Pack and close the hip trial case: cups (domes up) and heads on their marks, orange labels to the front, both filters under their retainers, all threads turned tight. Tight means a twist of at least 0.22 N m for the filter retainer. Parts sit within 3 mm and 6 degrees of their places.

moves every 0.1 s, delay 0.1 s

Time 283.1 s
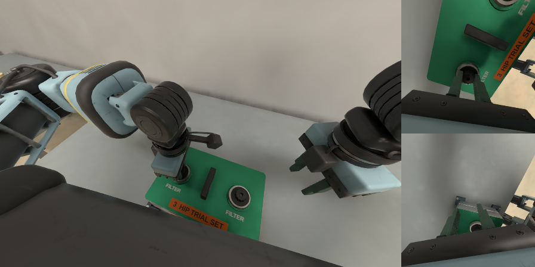C551 R557573277500600500510500400040e627537252 L486589288500600499469499405025e414542313

L500500500500547500500
L500500500499548500500
L500500500499548500500e498500500
L500500500499547500500
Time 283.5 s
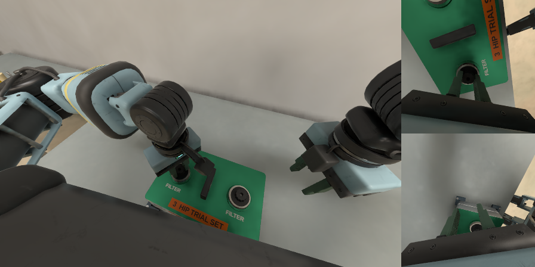C551 R557572277500600500510500400040e627538252 L486589288500600499415499448025e414543313

L500500500499542500500
L500500500499535500500
L500500500500528500500
L500500500500522500500
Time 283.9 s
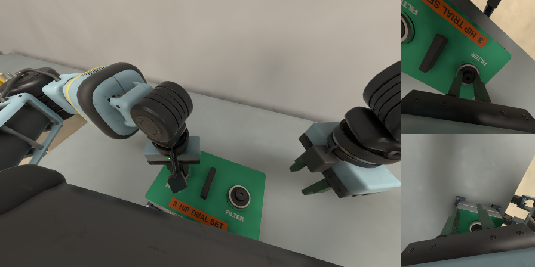C551 R557573278500600500510500401040e627538252 L486589288499600499400499503025e414544313

L500500500500516500500
hold
hold
L500500500500500500500
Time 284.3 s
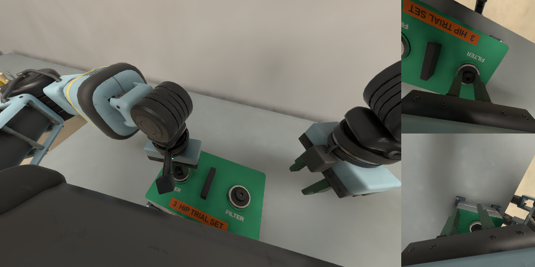C551 R557573278500600500510500400040e627538252 L486589288500600499402500520025e414545313

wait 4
L500500500500505500500
L500500500500509500500
L500500500500512500500
L500500500500511500500
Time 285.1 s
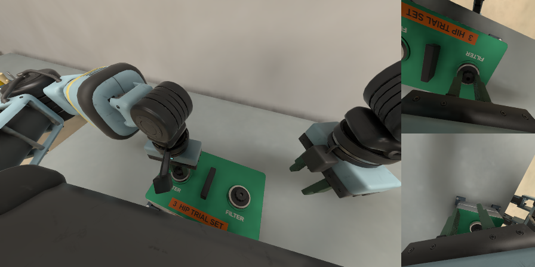C551 R557573278500600500510500400040e627538252 L486589288500600499404500527026e414545313

L500500500500507500500
hold
hold
L500500500500502500514
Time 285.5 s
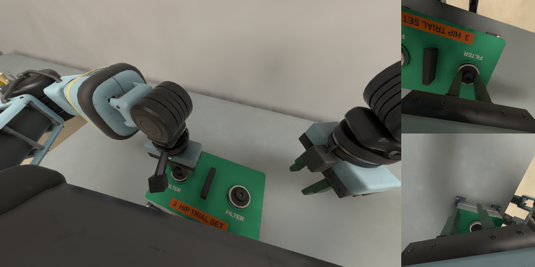C551 R557573278500600500510500400040e627538252 L486589288500600499406500534026e414545313

hold
hold
hold
L500499500
L500493500
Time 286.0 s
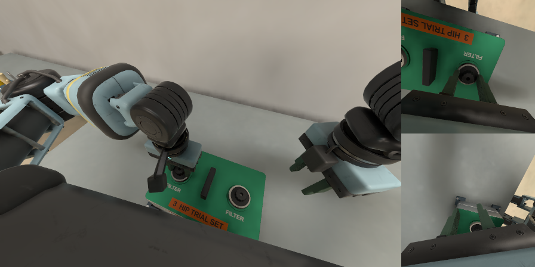C551 R557573278500600500510500400040e627538252 L486589288500600499406500535040e414545313

L499484500500499500504
L494472501500497500500
L485464503500494500518e484472495
L471467507499487500500e466474488
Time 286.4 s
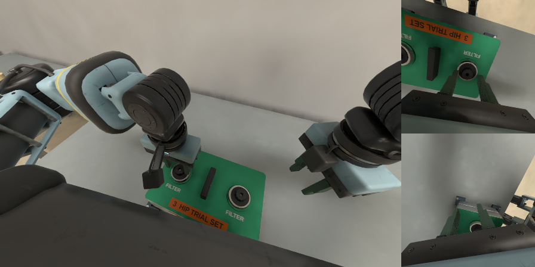C551 R557573278500600500510500400040e627538252 L486584288500600499406500535044e414541313

L458473510499479500522e452481479
L451478512500476500500
L451480512500476500519
L454483511499478501500
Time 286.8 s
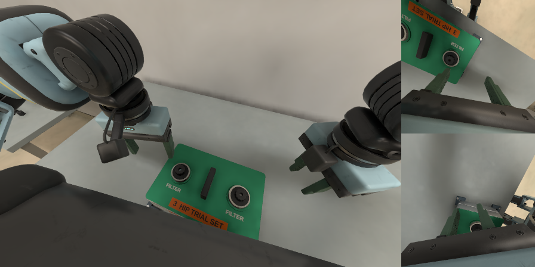C551 R557573278500600500510500400040e627538252 L469570292500600499400500507080e395533305

L460484510500481501506
L472489507500486501500
L482493505500491501500
L492497503500496500500
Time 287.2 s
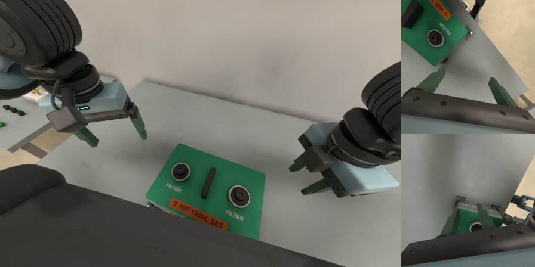C551 R557573278500600500510500400040e627538253 L452564296500600499402500479100e379532293

hold
L500500500
hold
hold
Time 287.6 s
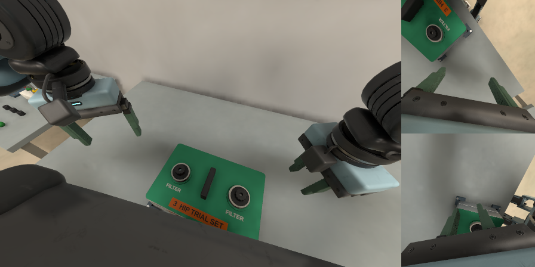C551 R557573278500600500510500400040e627538252 L450563297500600499403500475100e377532291

hold
hold
hold
hold
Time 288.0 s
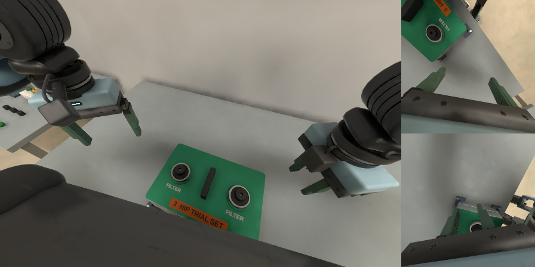C551 R557573278500600500510500400040e627538252 L450563297500600499403500475100e377532291

hold
hold
hold
hold
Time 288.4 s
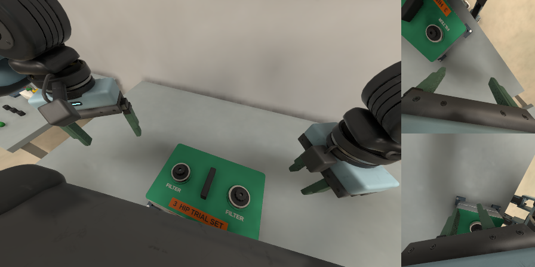C551 R557573278500600500510500400040e627538252 L450563297500600499403500475100e377532291

done
